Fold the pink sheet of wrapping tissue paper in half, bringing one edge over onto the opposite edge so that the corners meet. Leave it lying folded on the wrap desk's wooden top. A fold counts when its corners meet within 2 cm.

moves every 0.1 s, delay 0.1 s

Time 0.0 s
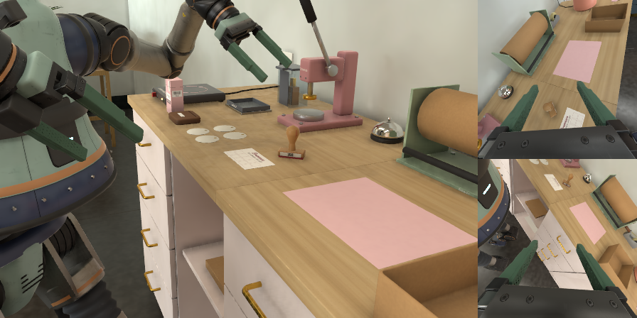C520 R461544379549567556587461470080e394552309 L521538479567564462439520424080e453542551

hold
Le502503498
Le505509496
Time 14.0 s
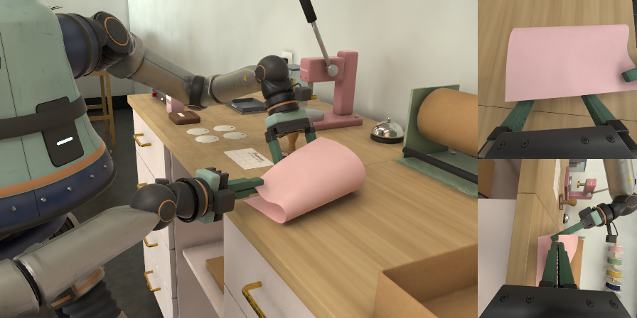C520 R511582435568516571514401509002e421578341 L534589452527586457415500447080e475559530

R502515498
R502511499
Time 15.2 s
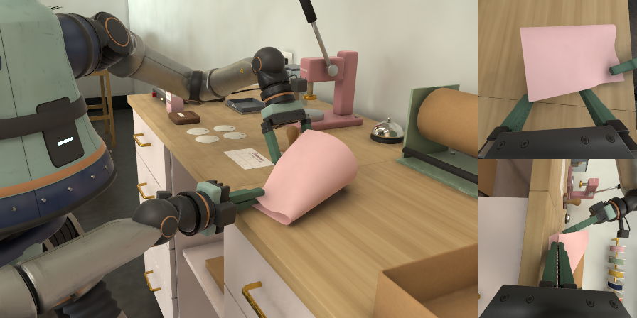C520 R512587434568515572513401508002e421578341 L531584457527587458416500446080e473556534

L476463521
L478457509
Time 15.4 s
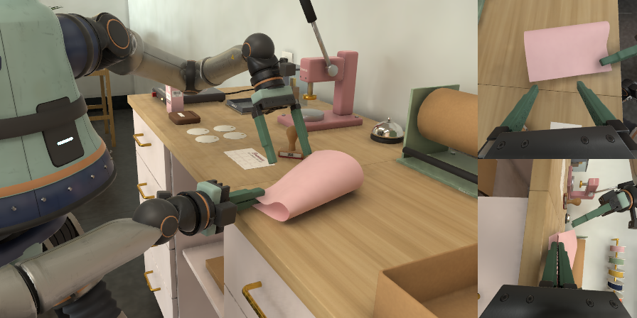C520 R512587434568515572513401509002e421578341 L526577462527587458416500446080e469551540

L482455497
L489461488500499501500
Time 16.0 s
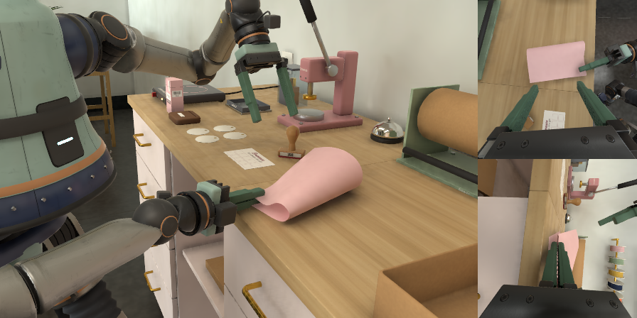C520 R512587434568515571513401508002e421578341 L519557459527587459416500445080e476544538

hold
hold
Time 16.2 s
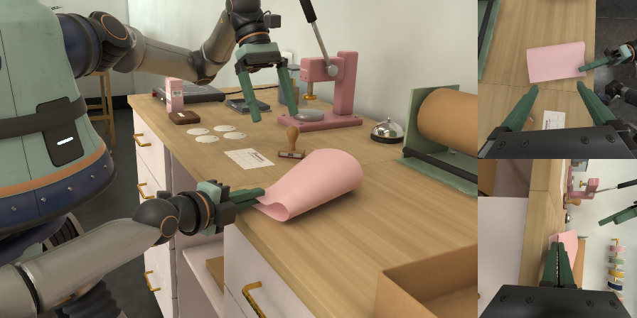C520 R512587434568515571513401509002e421578341 L519557459527587459416500446080e476544537

hold
hold
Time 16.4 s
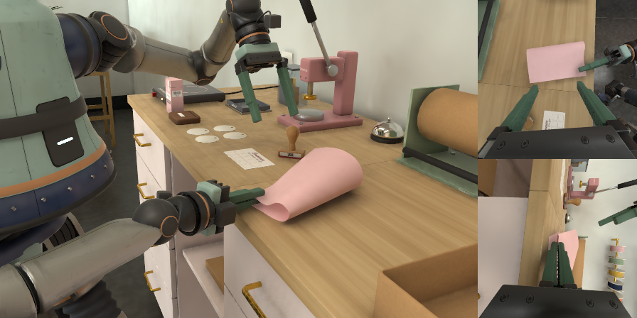C520 R512587434568515571513401509002e421578341 L519557459527587458416500446080e476544537

L501501500
hold
L500501500
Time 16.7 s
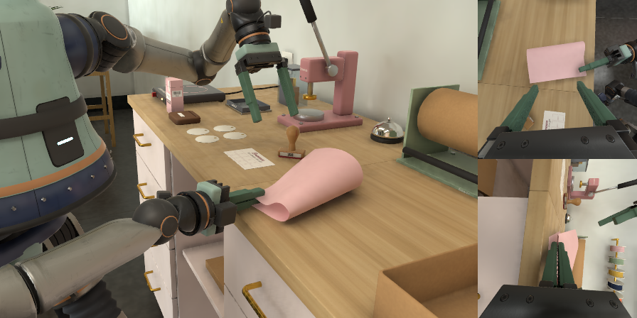C520 R512587434568515571513401509002e421578341 L519557459527587458416500446080e476544537

hold
hold
L502499488
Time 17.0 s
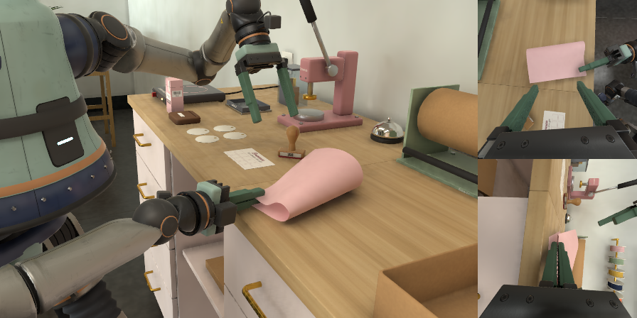C520 R512587434568515571513401509002e421578341 L519557459527587458416500446080e476544538

L504499475
L506500463
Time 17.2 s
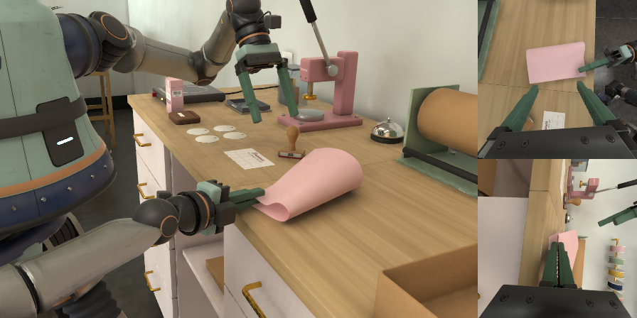C520 R512587434568515571513401509002e421578341 L519557457527587458416500446080e478545536

L508502457
L512506454499500500500
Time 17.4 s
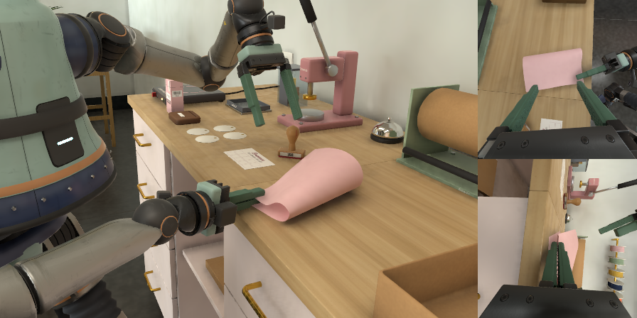C520 R512587435568515571513401509002e421578341 L520557449526587459416500446080e484547528

L514511456
L515517459
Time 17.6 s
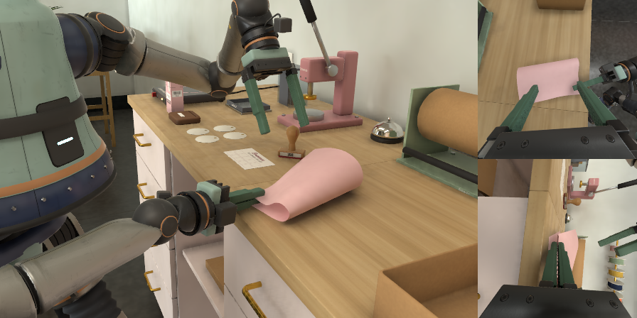C520 R512587434568515571513401508002e421579341 L522558439526587459416500446080e490549519

L516522462
L514531470
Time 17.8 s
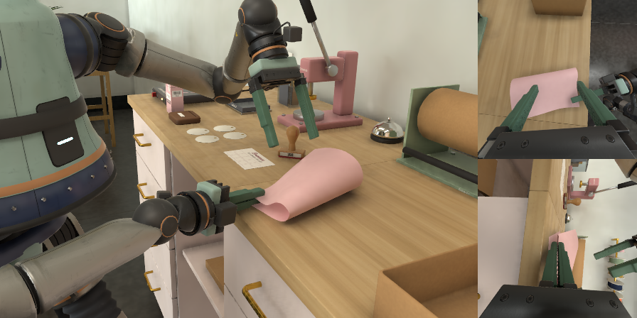C520 R512587434568515571513401509002e421578341 L525562430526587458416499446080e493551511

L511538479
L507541488
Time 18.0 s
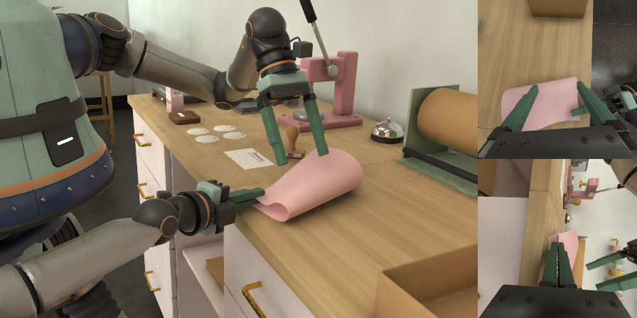C520 R512587434568515572513401508002e421578341 L528568422526587458416500446080e494553506

L505537494
L505531496
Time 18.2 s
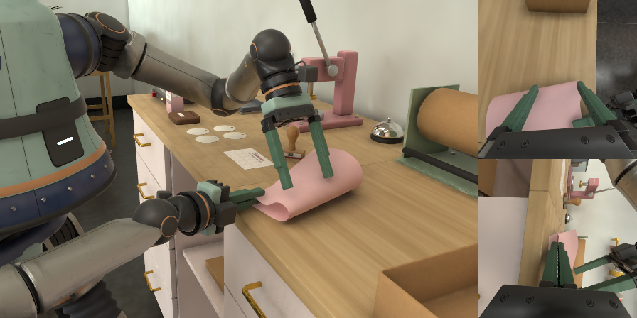C520 R512587434568515571513401509002e421578341 L530577419526587458416499446080e492557505

L506525496
L506519495
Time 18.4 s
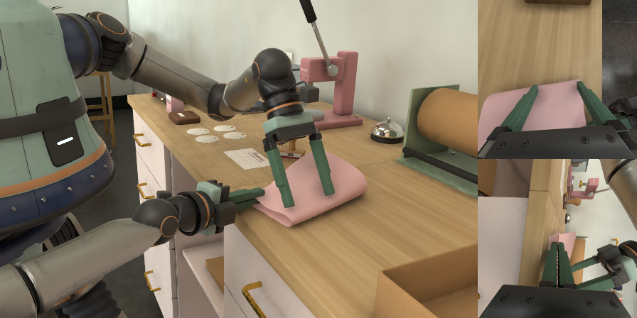C520 R512587434568515571513401509002e421578341 L531584418527587458416500446080e490559505

L506514495
L504509495
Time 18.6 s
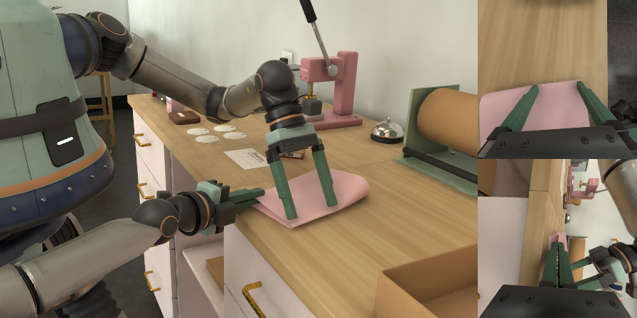C520 R512587434568515572513401509002e421578341 L532588417527587458416500446080e490561504

L503507496
L503508497
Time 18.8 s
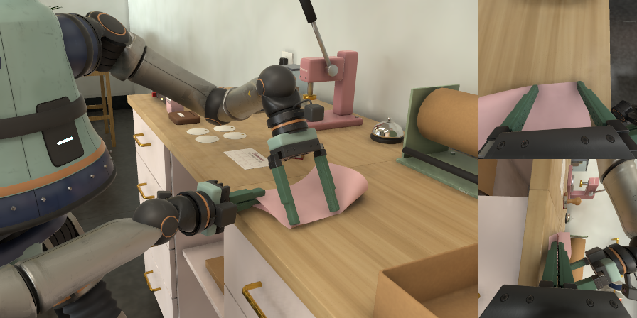C520 R512587434568515571513401509002e421578341 L533589416527587458416500446080e490561503

L503506499
L503493501
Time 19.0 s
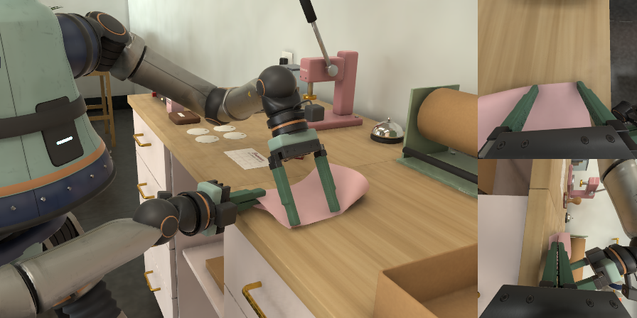C520 R512587434569515571513401509002e421578341 L533589416527587458416500446080e490561503

L505479505e505494498
L516470516
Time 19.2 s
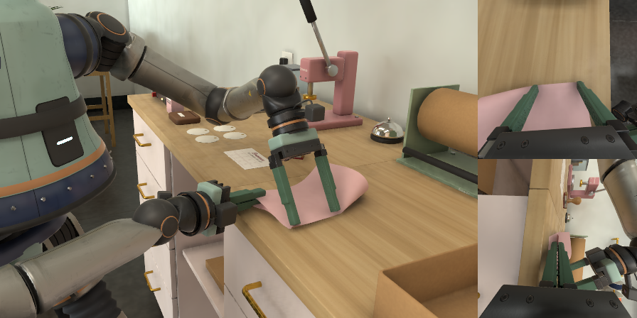C520 R512587434569515571513401509002e421578341 L533588416527587458416500446080e490561503

L527473527
L534489531
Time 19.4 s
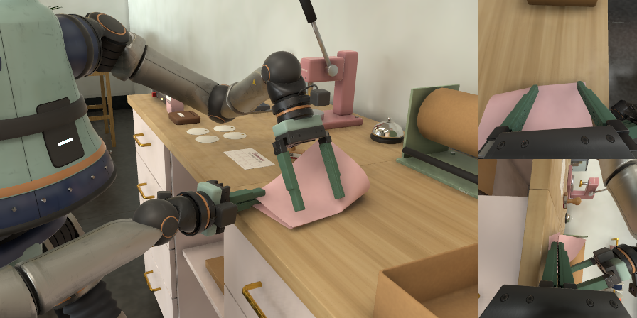C520 R512587434568515571513401509002e421579341 L536582419527587458416500446080e492558503

L534505527
L523519515
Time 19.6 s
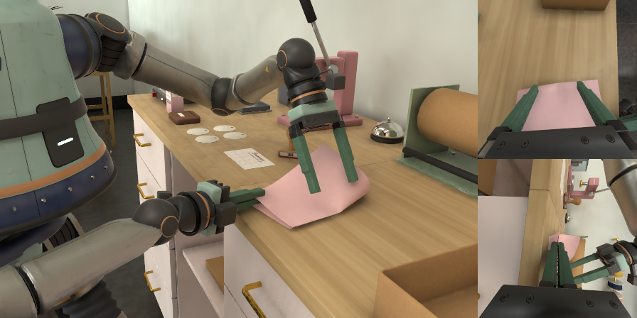C520 R512587434568515571513401509002e421579341 L544579426526587458416499446080e492555506

L512525504
L506522497
